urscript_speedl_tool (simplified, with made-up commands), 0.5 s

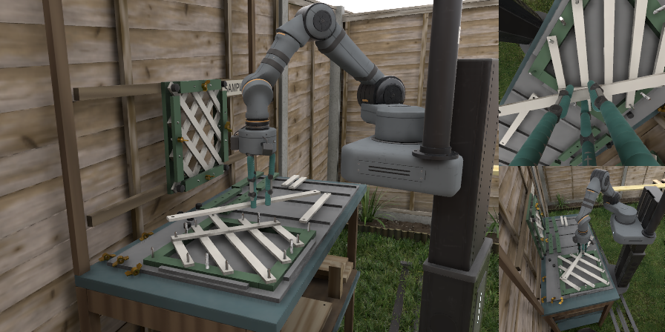R 20 351 1112, 0 100 0, -54 1 -84, 35. Base. Camera 476, 0 22 98, 100 1 0

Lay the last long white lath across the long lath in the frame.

speedl(in_tool([0.007, 0.129, 0.063, 0.01, 0.00, 0.21]), a=5)
rq_move(254)
set_base([0.000, 0.000, 0.000])
